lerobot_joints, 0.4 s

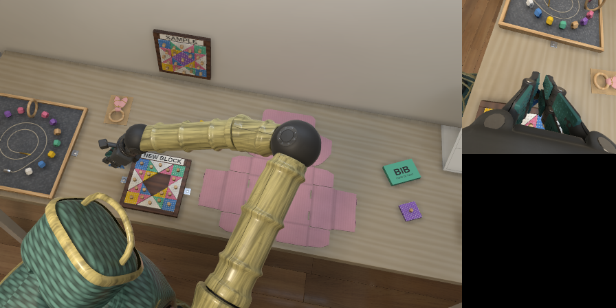R joints 110 1 66 115 -82 -29 4, 445 338 897, -13 52 -85, 97 26 0, 10. Torso joints 606. Base. Camera 22 -312 2251, 42 22 -88, 51 -86 3
{"j1.pos": 109.8, "j2.pos": 1.0, "j3.pos": 66.4, "j4.pos": 114.6, "j5.pos": -82.4, "j6.pos": -29.3, "j7.pos": 3.7, "grip.pos": 9, "t1.pos": 606.4, "forward.pos": 0.0, "left.pos": 0.0, "turn_left.pos": 0.0}

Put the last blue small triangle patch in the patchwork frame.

{"j1.pos": 110.7, "j2.pos": 9.1, "j3.pos": 64.8, "j4.pos": 124.2, "j5.pos": -110.4, "j6.pos": -35.3, "j7.pos": 46.8, "grip.pos": 6, "t1.pos": 605.7, "forward.pos": 0.0, "left.pos": 0.0, "turn_left.pos": 0.0}
